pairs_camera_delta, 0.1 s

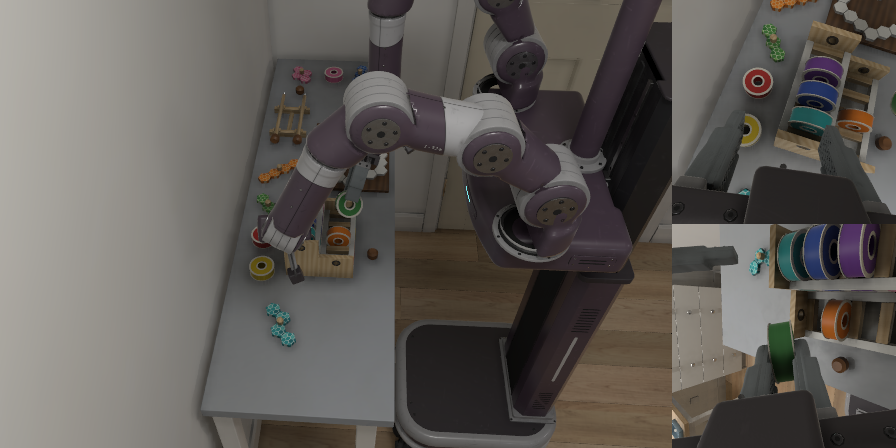R 32 -61 1293, -29 95 11, -17 -17 97, 20. L -104 4 1236, -9 -2 100, 99 -5 9, 68. Base. Camera 1106, 0 -66 -75

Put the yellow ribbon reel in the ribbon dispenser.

R: position x=+5 y=-1 z=+17 rotation rx=+9.0 ry=+1.6 rz=+3.2 grip=-19 | L: position x=-46 y=+16 z=+17 rotation rx=-6.0 ry=+3.5 rz=+2.3 | base forward=+0 left=+0 turn_left=+0.0
